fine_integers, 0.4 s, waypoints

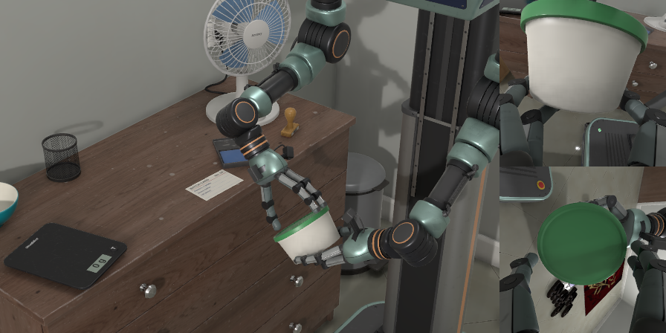R 346 -99 119, 0 67 -74, 0 74 67, 126, tips 0 -71 145, 12 72 146, -12 71 147. L 338 -39 59, 0 -89 -45, -99 -5 9, 78, tips 0 53 145, 12 -67 145, -12 -18 145. Camera 1503 748 1099, -66 -55 -52, -64 77 -1
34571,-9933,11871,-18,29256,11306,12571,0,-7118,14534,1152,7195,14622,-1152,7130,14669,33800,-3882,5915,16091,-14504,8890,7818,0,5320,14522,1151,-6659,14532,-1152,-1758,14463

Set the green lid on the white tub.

34828,-10233,11871,-16,29253,11313,10404,0,-5948,14563,1152,5977,14660,-1151,6056,14700,33837,-3883,5906,16090,-14503,8896,6402,0,3014,14424,1152,-2664,14630,-1151,-1852,14525
